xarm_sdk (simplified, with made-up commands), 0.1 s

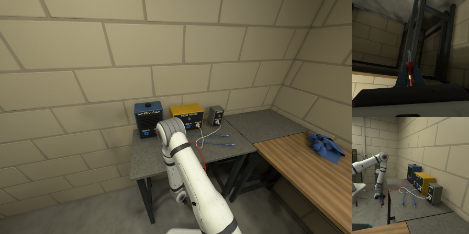R 411 -23 733, 45 -79 -42, 78 57 -26, 14. Base. Camera 13 153 1488, 84 3 -54, 4 -100 0
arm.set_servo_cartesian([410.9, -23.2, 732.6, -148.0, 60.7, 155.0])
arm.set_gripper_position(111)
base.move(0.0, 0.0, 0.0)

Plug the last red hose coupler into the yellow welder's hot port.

arm.set_servo_cartesian([399.9, -13.7, 739.1, -152.1, 57.4, 148.5])
arm.set_gripper_position(1)
base.move(-0.1, 0.0, 0.0)
